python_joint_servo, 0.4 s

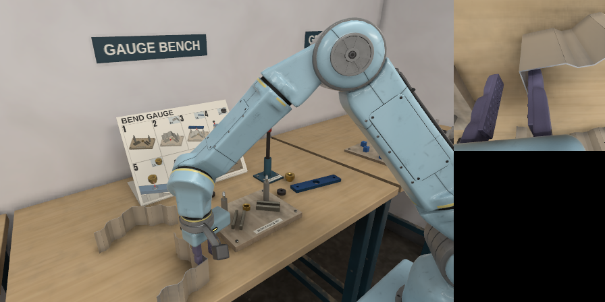R joints -36 32 14 105 -24 51 32, 402 358 57, 0 0 -100, -19 98 0, 28. Torso joints 474. Camera -10 550 492, 77 -51 -39, -56 -83 -3
arm.servo_j([-0.632, 0.566, 0.243, 1.839, -0.421, 0.883, 0.550])
arm.gripper.move(0.028)
torso.move(0.474)

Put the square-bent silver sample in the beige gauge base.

arm.servo_j([-0.628, 0.564, 0.243, 1.843, -0.421, 0.881, 0.547])
arm.gripper.move(0.000)
